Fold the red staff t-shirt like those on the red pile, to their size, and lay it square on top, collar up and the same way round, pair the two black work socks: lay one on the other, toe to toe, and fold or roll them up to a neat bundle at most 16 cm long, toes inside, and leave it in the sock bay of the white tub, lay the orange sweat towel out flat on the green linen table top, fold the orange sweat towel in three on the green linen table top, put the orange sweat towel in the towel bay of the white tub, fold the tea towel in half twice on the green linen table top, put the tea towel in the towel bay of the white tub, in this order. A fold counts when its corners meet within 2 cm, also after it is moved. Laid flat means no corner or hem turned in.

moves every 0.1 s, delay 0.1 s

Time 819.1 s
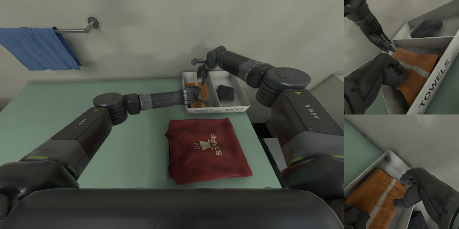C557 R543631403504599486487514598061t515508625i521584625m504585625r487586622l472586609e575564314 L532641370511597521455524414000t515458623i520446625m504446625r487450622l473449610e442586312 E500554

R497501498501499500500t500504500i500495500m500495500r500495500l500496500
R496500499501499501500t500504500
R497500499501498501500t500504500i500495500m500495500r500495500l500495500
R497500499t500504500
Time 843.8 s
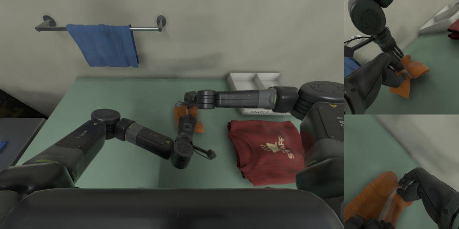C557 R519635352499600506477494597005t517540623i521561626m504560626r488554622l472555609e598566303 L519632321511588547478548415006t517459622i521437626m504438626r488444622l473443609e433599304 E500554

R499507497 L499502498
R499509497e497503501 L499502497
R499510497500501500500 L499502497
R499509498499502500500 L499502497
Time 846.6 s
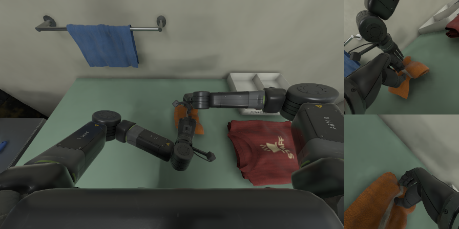C557 R518642355500600503484497599047t514513624i521575626m504575626r487576622l472577609e594570306 L519634320512588547478548415006t517459622i521437626m504438626r488444622l473443609e434601303 E500554

R499494499t501499500
R499487499t501501500
R499481500501499500500t501502500e503487501
R500476502502496500500t501504500
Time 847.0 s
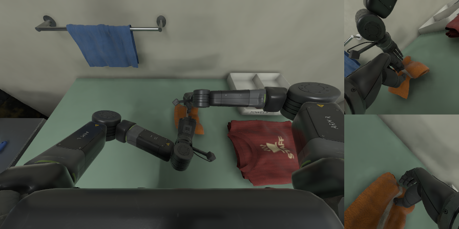C557 R518640356500600502484498599049t515512625i521576625m504576626r487577622l472578609e594569306 L519634320511588547478548415006t517459622i521437626m504438626r488444622l473443609e433601303 E500554

R502475503502491500500t500505500
R506475506501488500500
R508475508501488501500
R510477509501489501500
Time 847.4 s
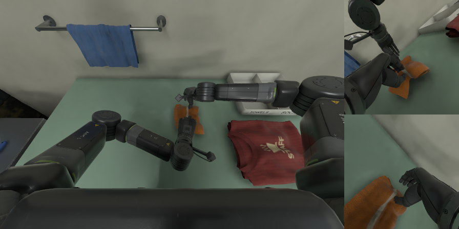C557 R519632357500600504477496597045t515516625i521576625m504576626r487577622l472578609e597562305 L519634320512588547478548415006t517459622i521437626m504438626r488444622l473443609e434601303 E500554

R510479509502489500500
R509485508501492500500
R506490505501495500500
hold
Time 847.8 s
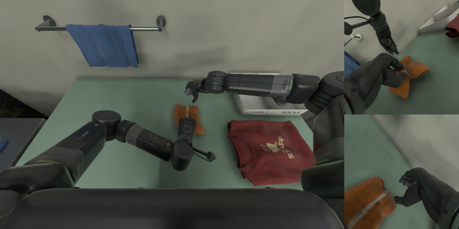C557 R523624361499600505462495592044t515517625i521576625m504576626r487577622l472578609e602557302 L519634320511588547478548415006t517459622i521437626m504438626r488444622l473443609e433601303 E500554

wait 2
R499499499
hold
L499499499500500500500
L499499498499500500500
L499498498496500501500
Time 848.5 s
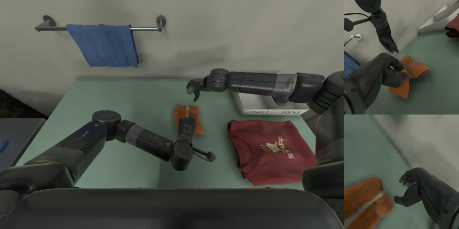C557 R524623362499600506460494592044t515517625i521576625m504576626r487577622l472578609e603557301 L519634320511588547478548415006t517459622i521437626m504438626r488444622l473443609e433601303 E500554

L499498497493501502500
L499498497491501502500
L499498496490501502500t501479491
L500498496490501503500
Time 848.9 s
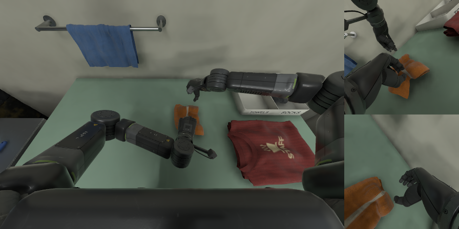C557 R524623362499600506460494592044t515517625i521576625m504576626r487577622l472578609e603557301 L519634319510592538476539411006t517459622i521437626m504438626r488444622l473443609e433600304 E500554

L500498496490501503500m500511496e501495504
L500498496489501503500t501478490i500518494l500501500
L499498497489501503500
L499498497489501503500r500502499
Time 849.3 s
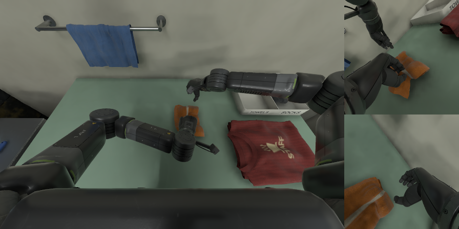C557 R524623362499600506460494592044t515517625i521576625m504576626r487577622l472578609e603557301 L519634317506597524474525407006t518460623i521438626m503439626r488444622l472443609e433599304 E500554

L499498498489501503500t501476489i498518493m501511496l500501500
L500499498489501503500
L500499498489501503500r500502500
L500499498489501503500
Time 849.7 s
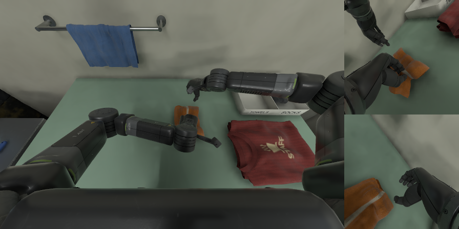C557 R524623362499600506460494592044t515517625i521576625m504576626r487577622l472578609e603557301 L519634316502599510472510405006t517461623i520439626m504440626r488445621l472444609e433598305 E500554

L500499498489500503500
L500500499489500503500e503496503
L499501499489500503500t501474488i500518494m501510496l500501500
L499501500490500503500
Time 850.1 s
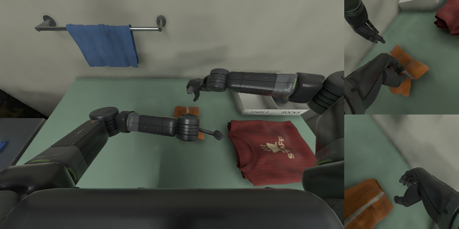C557 R524623362499600506460494592044t515517625i521576625m504576626r487577622l472578609e603557301 L519634315498600495471495404006t517461623i520439625m504441626r488446622l472445609e435598305 E500554

L499502499491500503500r500501500
L500503500493500502500i500518493m500510496r500502500
L499505501497500500500t501473487l500501500
L499507502501500499500
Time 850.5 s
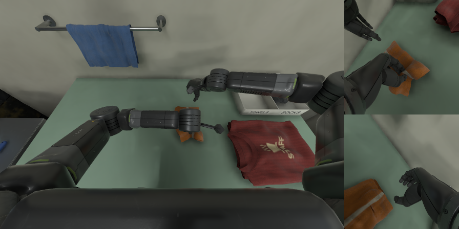C557 R524623362499600506460494592044t515517625i521576625m504576626r487577622l472578609e603557301 L519636315495599484472483406006t518462624i521441626m504441626r487447622l472446609e436597306 E500554

L499508503t501472487m501510496
L499507503502500500500
L499505503
L499503501
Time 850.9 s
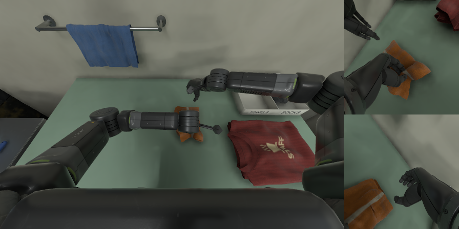C557 R524623362499600506460494592044t515517625i521576625m504576626r487577622l472578609e603557301 L519639316495599486471485405005t518462624i522441626m504441626r487448622l472446609e435598305 E500554

hold
hold
hold
L499503498504499498500
L499505497508499497500
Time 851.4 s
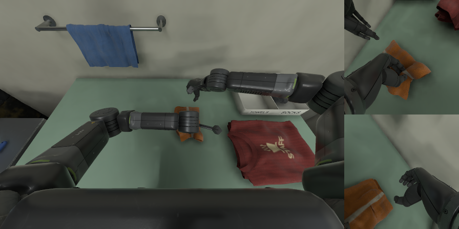C557 R524623362499600506460494592044t515517625i521576625m504576626r487577622l472578609e603557301 L519639316496599486471486405005t518462624i522440626m504441626r487448622l472446609e435598305 E500554

L498507495511500496500i498518493
L498507494511500497500
L498506495509500498500
L499506497505500499500
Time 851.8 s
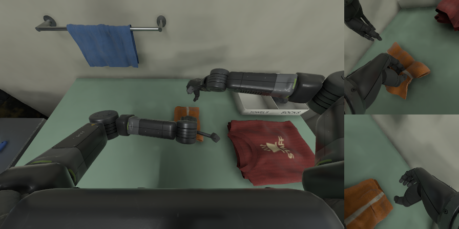C557 R524623362499600506460494592044t515517625i521576625m504576626r487577622l472578609e603557301 L519641316500600500472500404005t518460623i522440626m504441626r487448622l472446609e434600304 E500554

L499506498503500499500t500480492i499516494m501509496r500499500l500499500
L498505498502499499500t498494498i499508497m501504498r500495500l500495500e499500499
L498505497t497504501i499502499m500500499r500493500l500494500
L498505497t497506501i499502499m500500499r500494500l500494500
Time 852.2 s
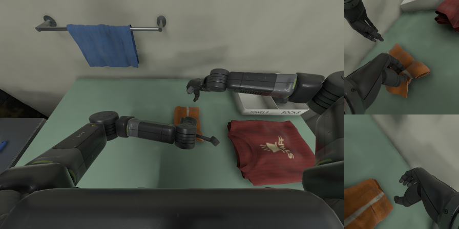C557 R524623362499600506460494592044t515517625i521576625m504576626r487577622l472578609e603557301 L519641316502600505472505404006t518461623i521438626m504440626r487445622l472443609e433601303 E500554

L498506496500499501500t496508501i500501499m500499499r500495500l500494500
L497505495t496509502m500499499
L497505495500499501500t495512502i500500499m500497499r500496500l500495500
L497505495t495511501i500500498m500497499
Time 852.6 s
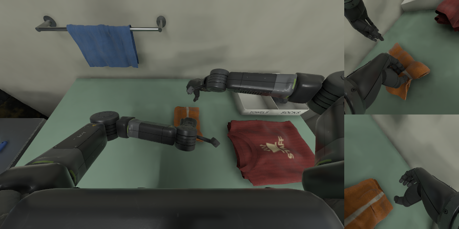C557 R524623362499600506460494592044t515517625i521576625m504576626r487577622l472578609e603557301 L519641315502600505473505404013t517465624i521437626m504438625r487439622l472437609e433601303 E500554

L497504495500499500500t495512500i500498498m500495499r500496500l500496500
L497503495t496511500i500498499
L497503495t497512500i500496500m501494500r500495500l500496500
L497502495500499501500t498512500i500494500m501493500r500494500l500495500
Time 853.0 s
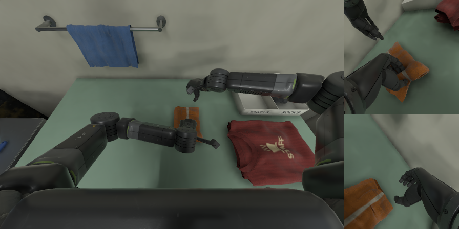C557 R524623362499600506460494592044t515517625i521576625m504576626r487577622l472578609e603557301 L519642314502600505474506403027t513475624i521434624m504433624r487434622l472432609e433602303 E500554

L498502495t499509500m501494501r500494500
L498502495499499500500t500508500i500493500m500493501r500493500l500495500
L498501496499499500500t502502501i500495501r500497500l500498500
L498501496499499500500t502497501i500498501m499497501r500502500l500502500
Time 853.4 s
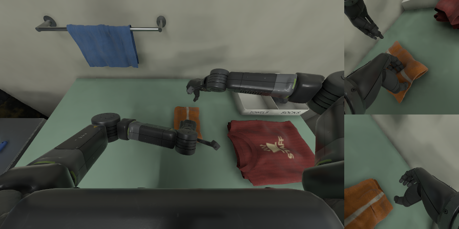C557 R524623362499600506460494592044t515517625i521576625m504576626r487577622l472578609e603557301 L518642312501600505475505403042t512484624i521427624m505426624r488427622l472426609e434602302 E500554

L498501496499499500500t503497501i500498501m499499501r500498500l500497500
L498501496499499500500t502497500r500501500l500499500
L498501496t502499500m500499501r500499500l500497500
L498502495499499500500t501502500i500498500m500499500r500498500l500497500
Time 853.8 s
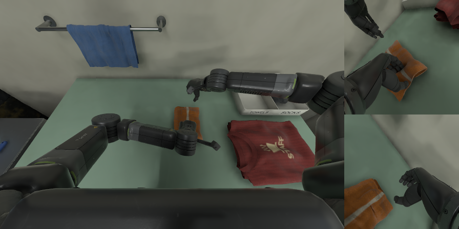C557 R524623362499600506460494592044t515517625i521576625m504576626r487577622l472578609e603557301 L518642312501600504477505403041t514481624i521425625m504424625r487426622l472425609e434603302 E500554

R499499499500498500500 L498502495t501505500i500496500m500497500r500494500l500493500
R500499498500497500500 L498502495499499501500t501506500m500497500
R501499498500495500500 L498501496499499501500t501506500i500497500r500495500
R501500498500493500500 L499501497
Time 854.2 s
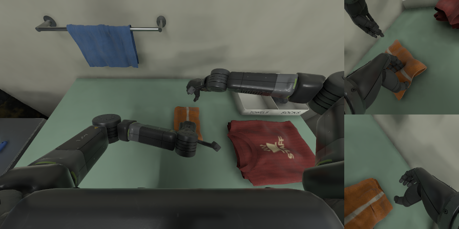C557 R524623362498600506458494590044t515517625i521576625m504576626r487577622l472578609e603557301 L518642311501600504478504403048t515484624i521421625m504420625r487421622l472418609e434603302 E500554

R502500498499491499500 L499498498t500503500
R502501498499490499500e503493498 L499494498r500500499
R502500498499489499500 L498487498499501500500t500501500m499501501r500501500
R502500497500489499500 L499482498500503500500t500498500i500501500r500502500l500501500
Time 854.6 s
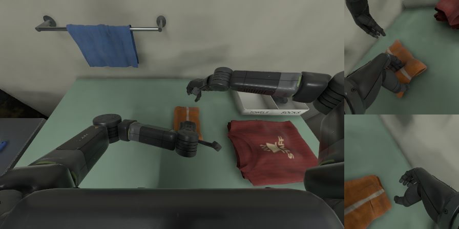C557 R525623361499600504447496585044t515517625i521576625m504576626r487577622l472578609e604555300 L518641310500600503478503403052t515487624i521420625m504420625r487419621l472418609e435603302 E500554

R502500497500489500500 L500481499500509500500t500493500i500503500m500501500r500506500l500505500
R502501497500490500500 L500483499500514500500t501488499i500506500m501502499e490484510
R503501497499490500500 L501486499499518500500t500498500i500501500r500502500l500502500
R502501497499489499500t500501500r500499500 L501487498499519500500t500501500i500500501m500501500r500499500l500499500
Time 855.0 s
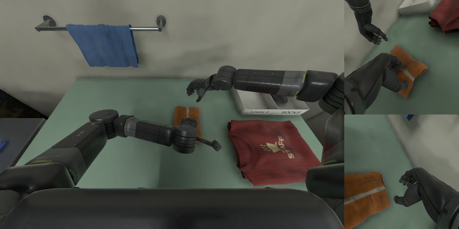C557 R526624360498600504436496576044t515517625i521576625m504576626r487577622l472578609e605553299 L518634310501600503465503406041t516479624i521424625m504422625r487425621l472423609e433600304 E500554

R502500497499489499500 L502489497499520500500t499505500i500499500r500497500l500497500
R502500497500489499500 L503489497500520500500t500502500m500501500r500498500l500498500
R502500497500489499500 L504490497500520500500m500501500
R502501497500490500500 L505491496499519500500m499500500r500501500l500501500
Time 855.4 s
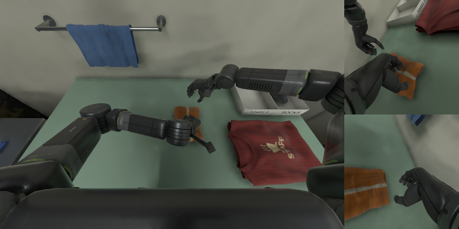C557 R528624359499600503425498566043t515518625i521576625m504576626r487576622l472578609e606553298 L519630309501600502442502419045t515483624i521423625m504422625r487422621l472420609e428594307 E500554

R502501498499490500500 L506492496499519501500i500501500m500501500
R502501497499489499500i500499500m500499500l500499500 L507493496499519500500i500499500m500500501e495485506
R503500497499489499500 L507494495500519500500t500495500i500502500m500501500
R502500497500489499500 L507495495499519500500t500499500m500502500r500501500l501501500
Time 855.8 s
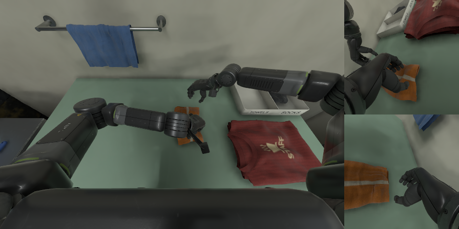C557 R529625359499600502418498557043t515518625i521576625m504576626r487576622l472578609e606554298 L522628308500600501425501434045t515483624i521423625m504423625r487423621l472421609e426589309 E500554

R502501498500490499500 L507496495499518500500t500496500i500503500
R502501497500491499500 L507497495499516500500t500501500i500501500
R501500498499493500500 L506498496500512500500i500499500
R501499498500496500500 L504499496500508500500i500499500
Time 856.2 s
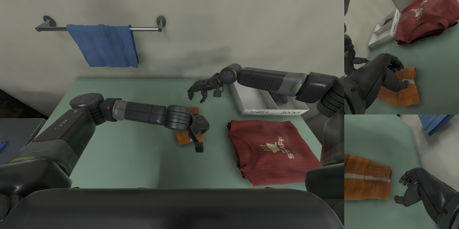C557 R530626358500600501411500545042t515518625i521575625m504575626r487576622l472578609e606556298 L525627306500600500412500453040t515480624i521426625m504425625r487424621l473422609e425585311 E500554

R500499498500498500500 L501499498500504500500
R499499499
L499499499
hold
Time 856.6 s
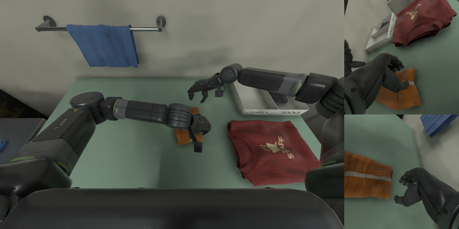C557 R530626358500600501409499541042t515518625i521575625m504575626r487576622l472578609e607557298 L526627306500600500408500460041t515481624i521425625m504425625r487424621l473422609e426584311 E500554

hold
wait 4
R500499498500498501500t500501500r500499500 L501500499500502501500r500501500l500501500
R501501497500497502500t500503500i500498500m500498500r500498500l500498500 L502502500500503502500t500498500i500502500m500502500r500502500l500502500
R504504494501494505500t500505499m500498499 L505504501499506504500t500496500
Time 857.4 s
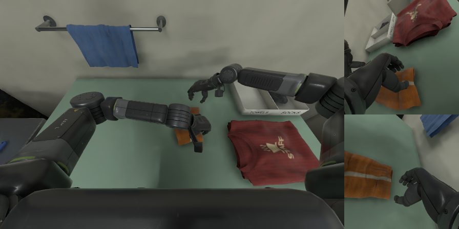C557 R530626358500600501409499541042t515518625i521575625m504575626r487576622l472578609e607557298 L526627305499600500408499461041t515482624i521425625m504425625r487424621l473422609e426584311 E500554

R506507492502491507500t500503500i500498500m500497500r500498500l500498500 L508506501498508505500t500499500m500502500r500502500
R507509490503488509500t500504500i500498500r500498500l500498500 L510507501498511507500t500497500i500502500r500502500l500502500
R507509490502487510500t500509498i500495499m500497499r500497500l500497500 L510508500498512508500t500490498i500505499m500503499r500503500l500503500
R507510489502487510500t500502500i500499500m500499500 L510508501498512508500t500501500i500499500m500501500
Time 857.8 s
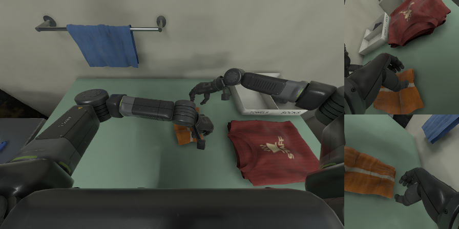C557 R532629355491600503405491530035t516522625i521573625m504572625r488573622l472575609e610563294 L529629306492600498405492470037t515479624i521427625m504427625r488427621l473424609e431582313 E500554

R507510490502487510500t500507498i500496499m500497499r500497500l500497500e504519491 L510509501498512508500t500494499i500503500m500503500r500503500l500503500
R507509490503487509500t499498501i500499501m500499501 L510508501499512508500t500502501i500500501m500501500
R506508491503488509500t500501500i500499500m500499500 L509507501499511507500t500498500i500501500
R504506493502491507500t500506499i500497500m500498500r500499500 L506505500499508505500t501490498i500505499m500503499
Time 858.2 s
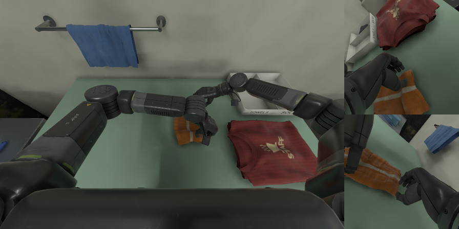C557 R534633352477597503404477513026t515528623i521569625m504569625r488570622l472572609e612571290 L532633307481598498403481486028t515474624i521430625m504430625r488430621l473428609e440579314 E500554

R502505495501494504500t500498500i500499500m500499500 L503505500499505503500t500499500i500502500m500501500
R500508498 L501508499t500494499i500504500m500502500
R499514499500499500500 L500513499t499507502i500498501m500499501
R499516499t500498501 L499516499e502506498
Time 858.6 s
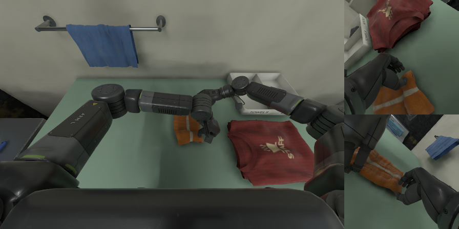C557 R535636350471596502404471504026t515527624i521568625m504568625r488569622l472571609e611575289 L534635307476597498403475495022t516470623i521433625m504431625r488431621l473428609e444579314 E500554

R499514499 L499514499i500498500
R499509499 L499510499t500502500
R499506499 L500506499
L499503499
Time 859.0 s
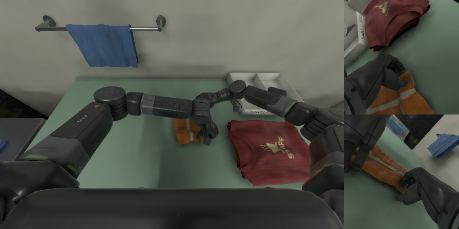C557 R535641350471596502405471504028t515525625i521568625m504568625r488569622l472571609e610578289 L534641307476597498403476495029t515475625i521431625m504431625r488431621l473428609e445581314 E500554

hold
hold
hold
R499500499500500503500t500503500i500499500m500499500r500495500l500494500 L498499499500500502500t501498500m500501500r500504500l500505500
R498501499500500506500t500508498i500496499m500498499r500494500 L497499499500500503500t501492498i500504499m500502499r500506500l500506500
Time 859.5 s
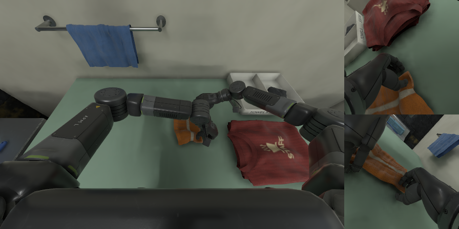C557 R536642350471596502404471504027t515526625i521568625m504568625r488569622l472571609e610578289 L534642307476597498403476494029t515476624i521431625m504431625r488431621l473428609e445582314 E500554

R498501499500500508500t501517496i499491498m500495499r500495500l500495500 L497499499500500504500t500496500i500504500m500504500r500503500l500503500
R497500499501500508500t501517495i499491498m500495499r500497500l501497500 L497500499500500505500t501494499i500503500m500502500r500503500l500503500
R498499499501500508500t502519493i500490497m501494498r500498500 L498499499500500506500t500501501i500500501
R498499499501500508500t502517492i500489496m501493498r500497500l500497500 L498499499500500506500t500498500i500504500m500505500r500504500l500504500e510502498
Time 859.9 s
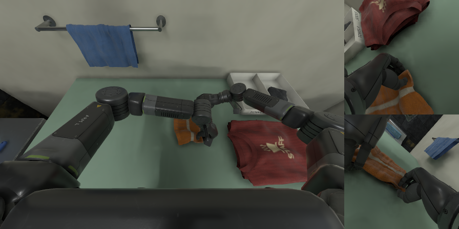C557 R535642350462593502408462504007t516540621i520561624m504564624r488563622l472565609e609582288 L533642307471596498405471495021t515470624i521435625m504434625r488435621l473433609e447581314 E500554

R497500499500500507500l500497500 L498499499500500505500t500498501
R497499499500500506500t502515494i499489497m500495499r500498500 L496499499499500504500t500497500i500505500m500505500r500504500l500504500e504508496
R496498499r500498500l500498500 L496498499500500501500t500496500i500505500m500504500
R497498499t502516493i499487496m500494498r500498500l500498500 L496498499500500499500t500494498i500503499m500502499r500504500l500504500
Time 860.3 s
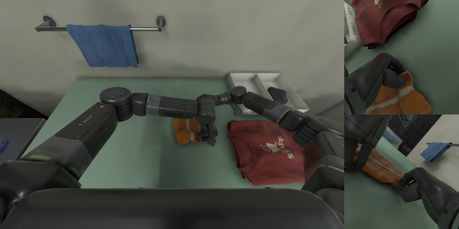C557 R534642350453588502412453503001t517544620i521560624m505561624r488560622l473561609e608585286 L532642307464593498407464495014t515468624i521438625m504439625r488440621l472438609e449582313 E500554

R496498499t502517492i500486495r500497500l500497500 L496498499501500497500t501483494i500509497m500505498r500504500l500504500
R496498499m500493498 L496498499500500497500t503474489i499513495m500507497r500504500l500504500
Rr500498500 L497499499500500497500t503476489i499513495m500507497
R498498499i499486495l500499500 Lt503478490
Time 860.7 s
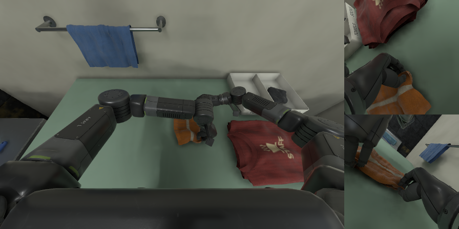C557 R533642350452588503412452503000t517544621i521560625m504559624r488557622l472558609e608586287 L531642307466594498406466495003t515460622i521443624m504442624r487444622l472443609e447583313 E500554

Rt501518492i499485495r500499500 Lt503478490
Rm500494498l500499500 Li500513495m501507498r500501500
Rt501519491r500499500 Lt503478490l500501500
R499499499500500499500i499484494m501493497r500498500l500499500 Li499514495r500502500
R499497499l500499500 L498498499t503477490m500508497l500501500
